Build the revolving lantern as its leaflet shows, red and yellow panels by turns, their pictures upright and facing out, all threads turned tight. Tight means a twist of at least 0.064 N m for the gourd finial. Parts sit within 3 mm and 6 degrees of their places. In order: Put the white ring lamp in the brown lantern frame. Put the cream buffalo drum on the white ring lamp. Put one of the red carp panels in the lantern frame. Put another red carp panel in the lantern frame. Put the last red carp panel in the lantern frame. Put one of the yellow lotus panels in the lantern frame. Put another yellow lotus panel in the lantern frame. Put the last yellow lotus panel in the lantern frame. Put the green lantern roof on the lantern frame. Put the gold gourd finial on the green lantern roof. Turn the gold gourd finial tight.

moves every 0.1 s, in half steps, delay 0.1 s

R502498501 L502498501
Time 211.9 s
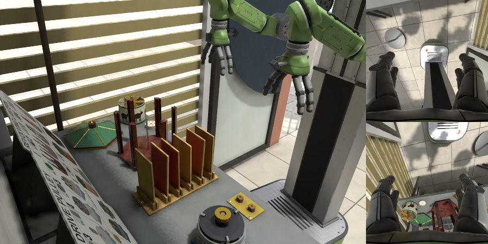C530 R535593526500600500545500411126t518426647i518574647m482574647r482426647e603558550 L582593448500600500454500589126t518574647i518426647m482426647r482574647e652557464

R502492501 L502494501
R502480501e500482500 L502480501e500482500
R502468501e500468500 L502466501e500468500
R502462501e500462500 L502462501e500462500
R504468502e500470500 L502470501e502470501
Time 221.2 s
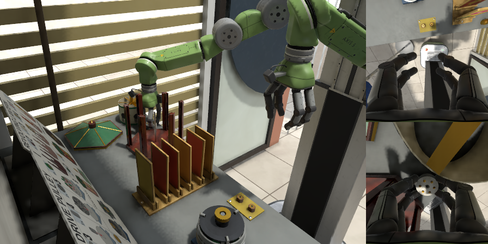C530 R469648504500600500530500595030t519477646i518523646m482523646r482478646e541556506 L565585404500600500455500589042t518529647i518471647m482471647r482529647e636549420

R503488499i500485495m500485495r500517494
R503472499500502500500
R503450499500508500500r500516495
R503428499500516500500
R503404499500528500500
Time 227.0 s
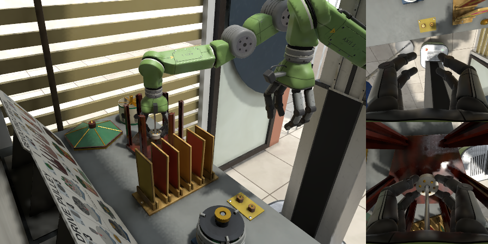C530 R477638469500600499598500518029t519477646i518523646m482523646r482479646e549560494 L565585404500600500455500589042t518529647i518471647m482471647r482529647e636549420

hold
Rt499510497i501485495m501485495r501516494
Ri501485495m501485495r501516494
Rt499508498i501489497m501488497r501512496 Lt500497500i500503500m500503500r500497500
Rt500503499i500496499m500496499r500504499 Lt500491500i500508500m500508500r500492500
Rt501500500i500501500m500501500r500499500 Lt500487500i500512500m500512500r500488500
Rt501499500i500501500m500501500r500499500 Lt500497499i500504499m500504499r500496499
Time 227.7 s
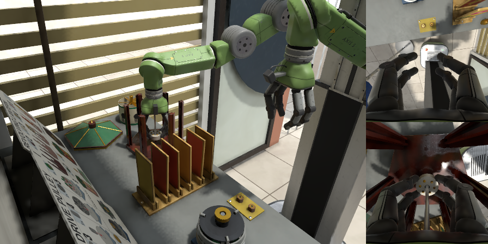C530 R477638469500600499598501518031t518477646i518524646m482524646r482478646e549560494 L565585404500600500455500589031t518523647i518476647m482476647r482524647e636549420

Rt500498500i500502500m500501500r500499500 Lt500490496i500515495m500515495r500485495
R502488501t500498500i500502500m500502500r500498500 L497498492500498500500t500497500i500504500m500504500r500496500
R502476501t500494500i500505500m500506500r500493500 L489498481500494500500t500495499i500507498m500507498r500493498
R502462501t500495500i500505500r500492500 L476496466500486500500t500488496i500516494m500516494r500484494
R503448499r500494500 L465494449500476500500t500500501i500500501m500500501r500500501
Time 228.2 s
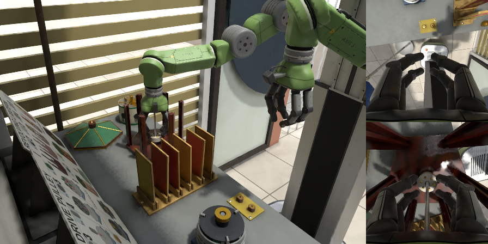C530 R477634470499600499598501518042t519471646i518529646m482529646r482471647e550559494 L562584400501600500450500587004t518511644i518491643m482491643r482509643e632548419

R503430499r500498500 L452492430499466502500t500496499i500506499m500506499r500494499
R503418499 L448492415499458502500t500507503i500490504m500491504r500509504
R502404501 L465490403499452502500
R502396501 L490490397499450502500
R505406503 L524490401497452501500i500497501m500497501r500503501
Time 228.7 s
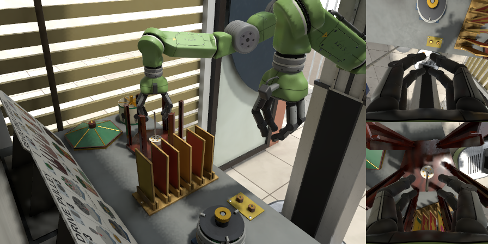C530 R477611470499600499598501518045t519470646i518531646m482531646r482469647e551553494 L553583376501600502421500561014t518515646i518485646m482485646r482515646e617546409

R503422508501504498500 L551490409497454501500
R496444531501510498500 L555490424496462503500
R485462553501514498500e484470514 L547492441497470501500e507506490
R480480564501516498500e488482510 L533496460498480499500e504500487
R480490564501516498500t499499500 L520498472498488499500
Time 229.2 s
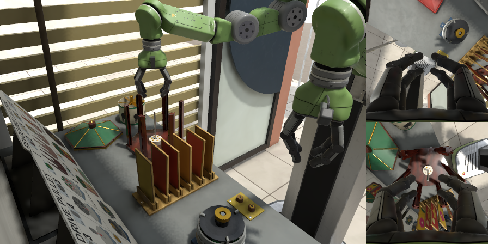C530 R474597479499600499600501509045t519470646i518531646m482531646r482469647e549546497 L564581358500600501406499533015t518516647i518485646m482485647r482515647e619546404

R485498553501512498500 L512498484498494499500
R490496535502508501500 L509496491
R497498521502504501500 L506498496500498500500
R500496513
R502498505500502500500
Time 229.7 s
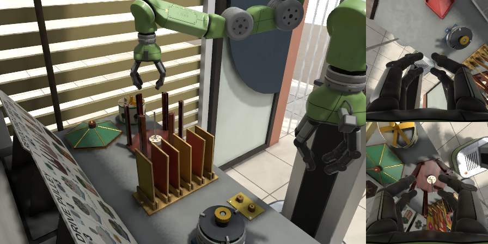C530 R471597488500600500600500502046t518469646i518531646m482531646r482469647e547546500 L566581355500600500405500530015t518516647i518485646m482485647r482515647e619546403

R502498501
hold
hold
hold
B501499500
B503492500
